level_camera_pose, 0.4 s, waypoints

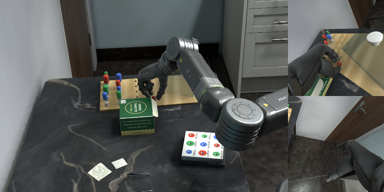R 252 559 1540, 0 100 0, -88 0 47, 96, tips 15 -12 123, 21 106 124, 4 106 125, -13 107 122, -28 104 102. L -9 762 1179, -4 100 2, 82 5 -57, 17, tips 15 -31 124, 24 -63 126, 6 -63 126, -10 -40 66, -21 -39 60. Camera 796, -3 55 84, 100 5 0
R563640635500600500412500547096t500500500i500500500m500500500r500500500l500500500 L498691545496600502582505443017t500500500i500500500m500500500r500500500l500500500

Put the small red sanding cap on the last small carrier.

R563640635500600500412500548096 L498693545496600502582505443000t500493500i500512499m501510500
